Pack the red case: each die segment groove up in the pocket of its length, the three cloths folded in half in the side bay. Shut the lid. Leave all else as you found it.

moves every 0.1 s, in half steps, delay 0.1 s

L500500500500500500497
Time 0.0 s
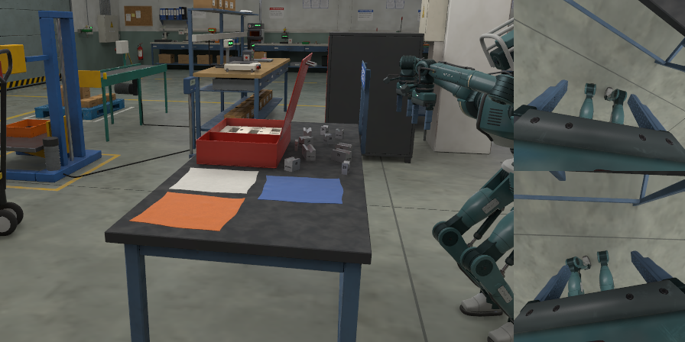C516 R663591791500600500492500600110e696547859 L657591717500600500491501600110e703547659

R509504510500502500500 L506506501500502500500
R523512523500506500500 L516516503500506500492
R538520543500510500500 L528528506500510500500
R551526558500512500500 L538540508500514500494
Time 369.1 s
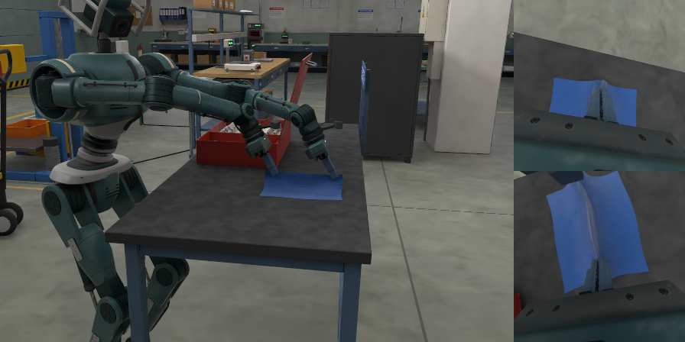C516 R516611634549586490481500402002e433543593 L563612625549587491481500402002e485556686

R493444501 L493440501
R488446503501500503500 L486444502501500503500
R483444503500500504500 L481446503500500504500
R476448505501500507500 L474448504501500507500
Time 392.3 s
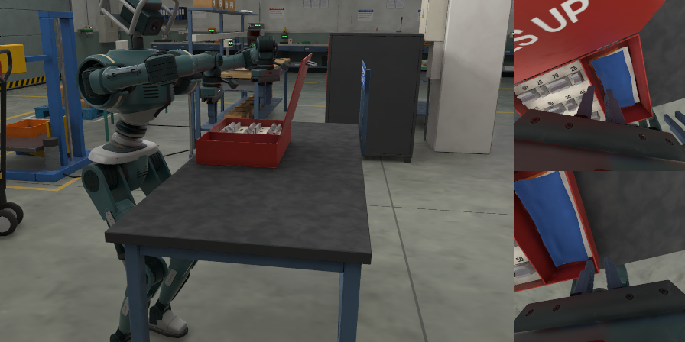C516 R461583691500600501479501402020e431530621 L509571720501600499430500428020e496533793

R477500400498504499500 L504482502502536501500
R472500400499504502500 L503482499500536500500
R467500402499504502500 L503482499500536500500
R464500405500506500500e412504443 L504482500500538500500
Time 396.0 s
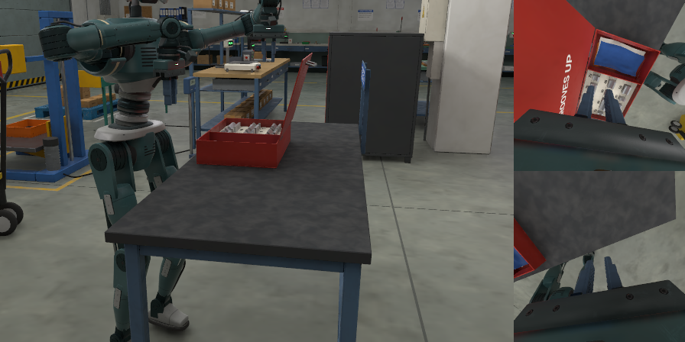C516 R437555622500600500466500406020e369511589 L511532719500600500401500511020e496498789

B498507500
B496512500
B494517500
B493522500
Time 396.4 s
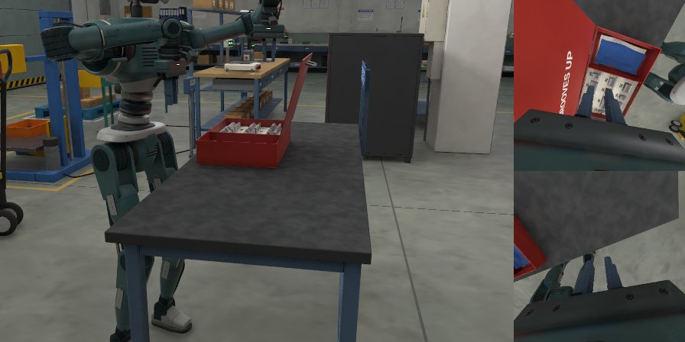C516 R437555625500600500466500406020e370511591 L512532722500600500401500512020e496498792

B492527500
B491530500
B489533500
B488535500
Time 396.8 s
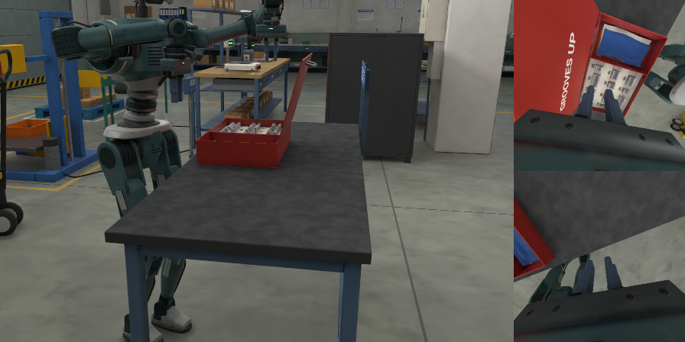C516 R440555637500600500466500406020e372511602 L514532734500600500401500511020e498498803

B488537500
B488538500
B488537500
B488536500
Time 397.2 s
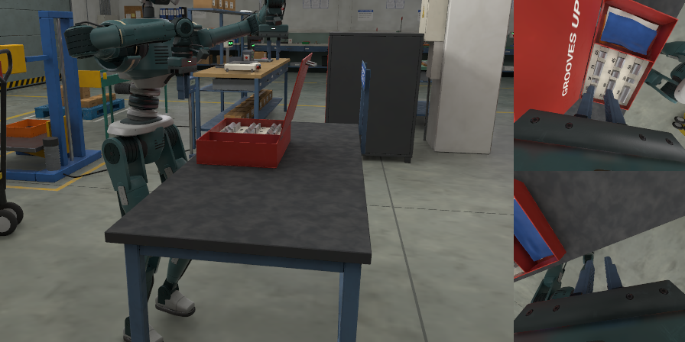C516 R443555654500600500466500406020e375511619 L517532751500600500401500511020e501498819

B489534500
B490532500
B491529500
B492525500
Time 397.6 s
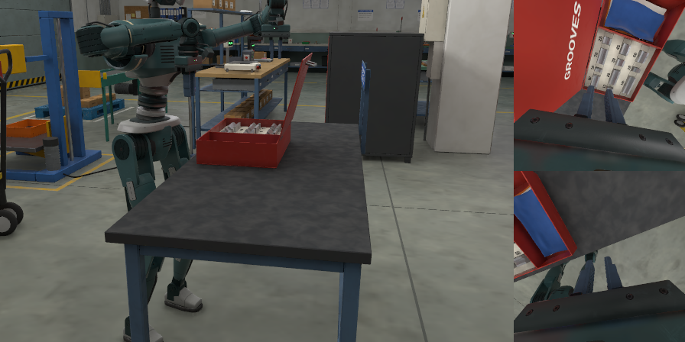C516 R445555669500600500466500406020e378511634 L520531766500600500401500511020e504498834

B493521500
B495516500
B497511500
B498505500
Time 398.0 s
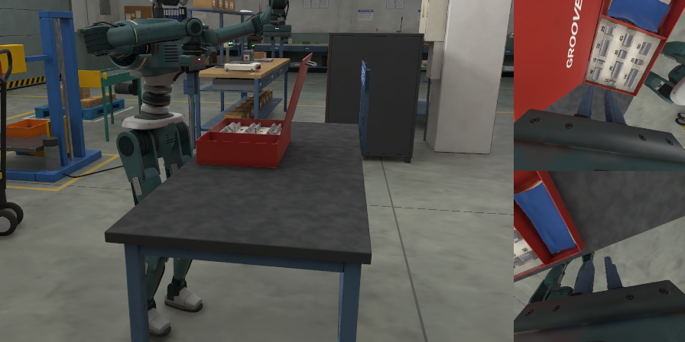C516 R447555677500600499466500406020e380511644 L522531774500600500401500511020e506498844

hold
hold
hold
hold
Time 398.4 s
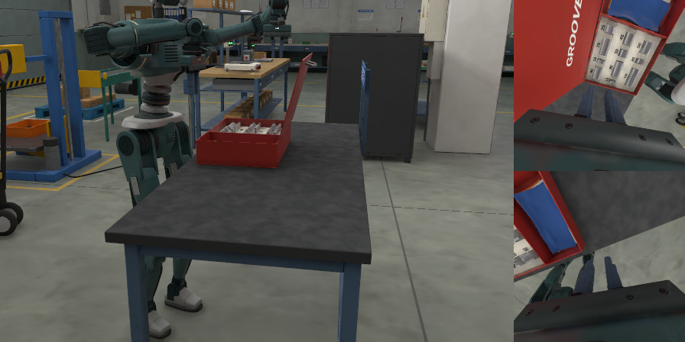C516 R447555678500600500466500406020e380511645 L522531775500600500401500511020e506498845

hold
L500500500
hold
hold
L508494486497502497500
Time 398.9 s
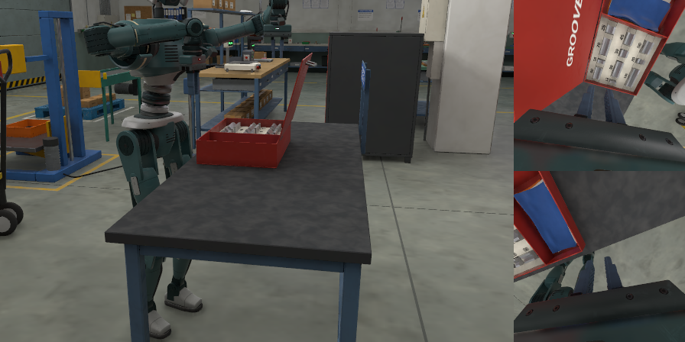C516 R447555678500600500466500406020e380511645 L522531775500600500401500512020e506498845

L517484471492504492500
L526474452487504490500
L533468440484506486503
L537466436483508484500
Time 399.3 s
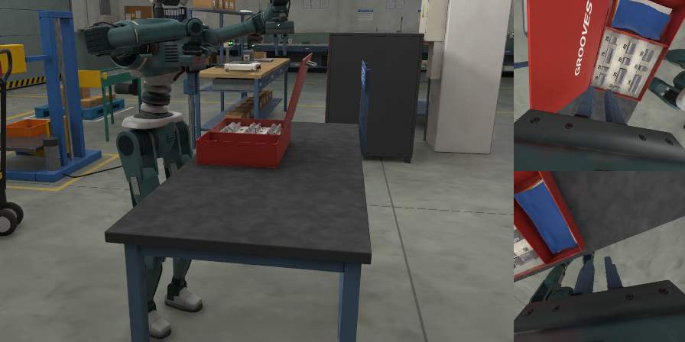C516 R447555678500600500466500406020e380511645 L525529769504600495401505513020e507496842

L540466435483506484500
L542466435483506484500
L544470436482508486500e501486463
L548480442485506493500
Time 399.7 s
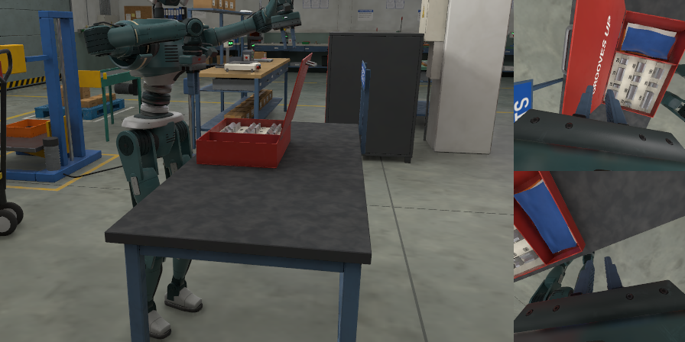C516 R447555678500600500466500406020e380511645 L535520754516597481404520518023e508494833

L556488448488502501500
L561498453490502507500
L561502457490502507500
L550504467493502506500
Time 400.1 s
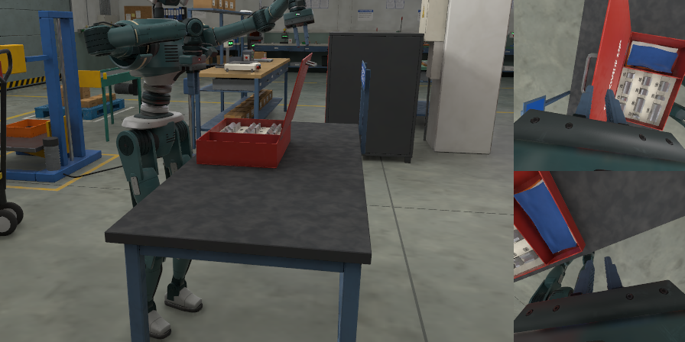C516 R447555678500600500466500406020e380511645 L547519743514595473404519518023e508493822

L535504476496502505500
L518502488
L506500496
hold
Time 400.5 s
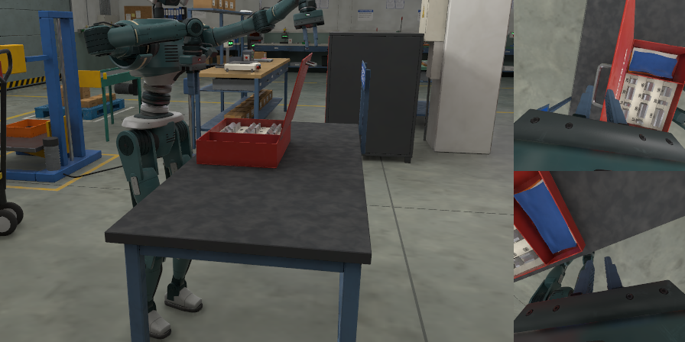C516 R447555678500600500466500406020e380511645 L553519738511595470403517519023e508494813

hold
L505504502499498502500
L512510503501498507500
L518518504501500512500
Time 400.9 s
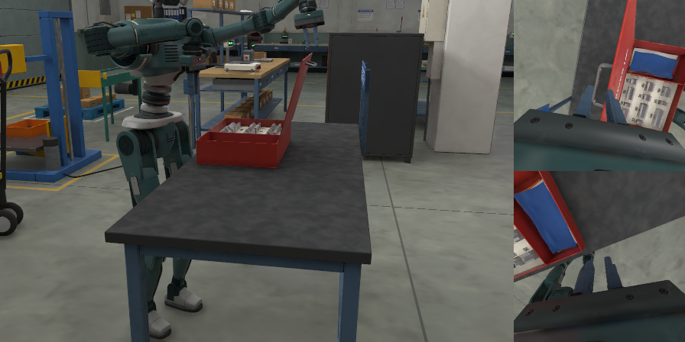C516 R447555678500600500466500406020e380511645 L553519739511595470403517518023e508494813

L521522503502500514500
L519528502502498514500
L513532499502498514500
L506534496501500512500
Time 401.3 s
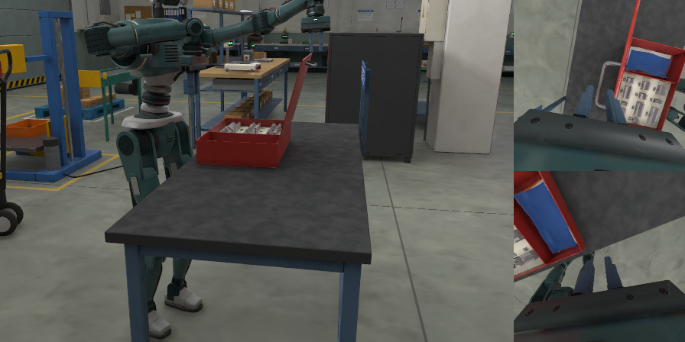C516 R447555678500600500466500406020e380511645 L558525739501596472402506518023e507496806

L499536493501500507500
L498536490502500505500
L500536491
L499536488
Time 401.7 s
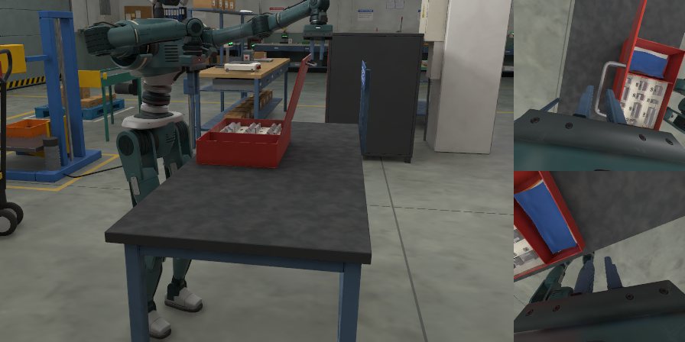C516 R447555678500600500466500406020e380511645 L558531738495596472402500518023e507500802

L500534491
L499528493
L498524495
L498518495e502502505
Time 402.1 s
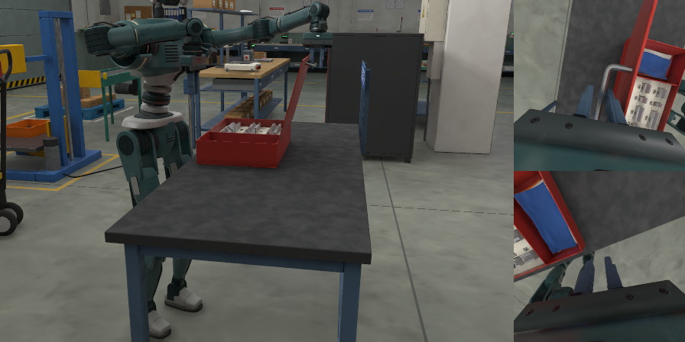C516 R447555678500600500466500406020e380511645 L558539736495596473402500518023e508503802

L500514496
L499506497
L499504497
hold
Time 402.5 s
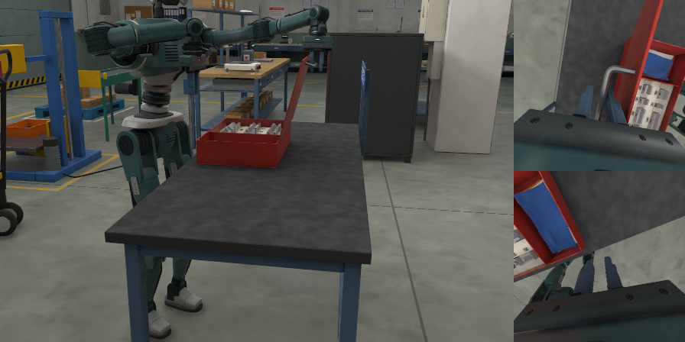C516 R447555678500600500466500406020e380510645 L557541735495596473402500518023e508504802

hold
L496500500500500500494
L492498503
L495498502500500500494
L499500502500500500494
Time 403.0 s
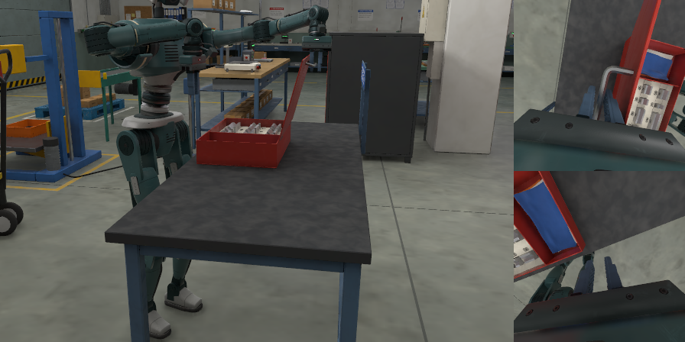C516 R447555678500600500466500406020e380510645 L556541735495596473402500518017e509504804

L500500500500500500495
L500500500500500500497
L500500500500500500497
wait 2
L493498501
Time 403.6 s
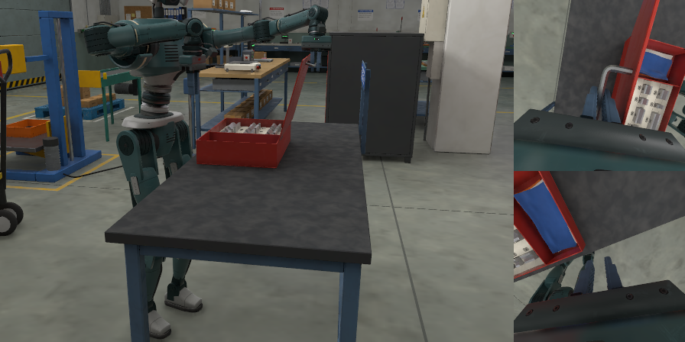C516 R447555678500600500466500406020e380510645 L556541735495596473402500518010e509504804

L486496502
L474492504
L464488506500500500500
L455486508
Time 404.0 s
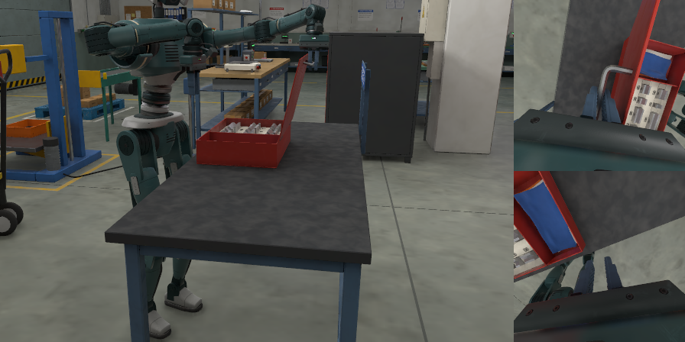C516 R447555678500600500466500406020e380510645 L554540736496596473402501517010e510504807

L449486510
L443488510
L440490511500500500500
L440492513e501494542
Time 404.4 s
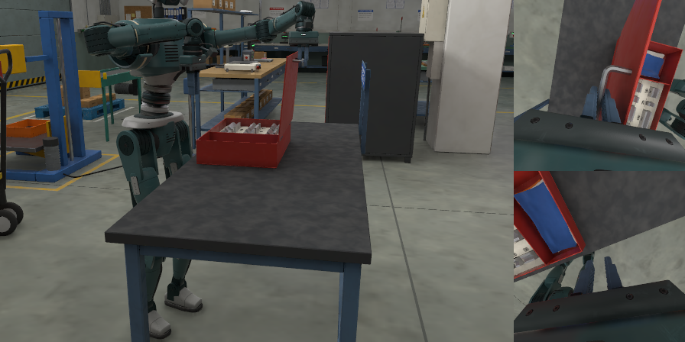C516 R447555678500600500466500406020e380510645 L543537738497596472402502517010e511504816

L440494513e500492535
L440496511e499498532
L442498512e499496526
L442500512500500500500e499498526
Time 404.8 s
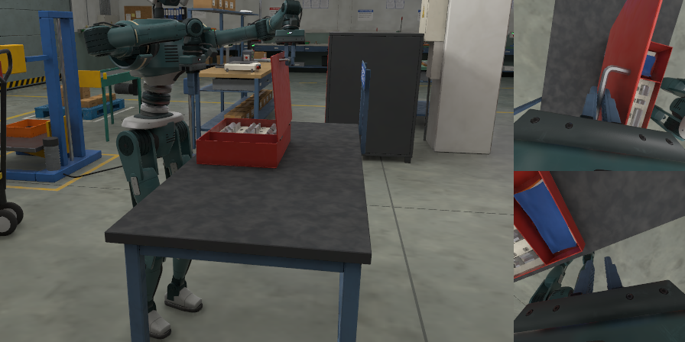C516 R447555678500600500466500406020e380511645 L531536740497596472402502517010e511503824

L442504512
L442506512
L443508510500500500500
L445510511
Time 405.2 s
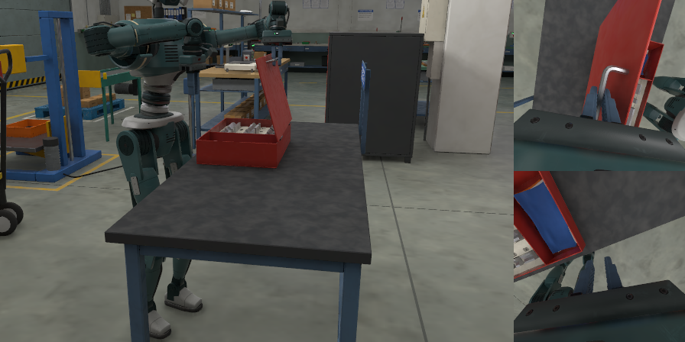C516 R447555678500600500466500406020e380510645 L518537742498596472402503517010e511503829

L445512511
L445516511500500500500
L445518511e498498510
L448520509e498498510
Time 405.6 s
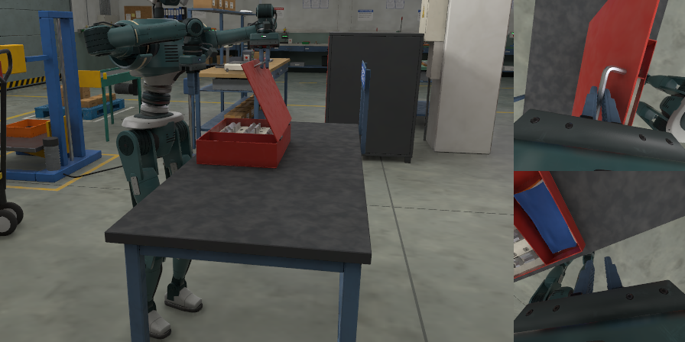C516 R447555678500600500466500406020e380510645 L507540744499596472402504518010e510504833

L448522509
L449524510500500500500
L450526508
L455526508500500500500
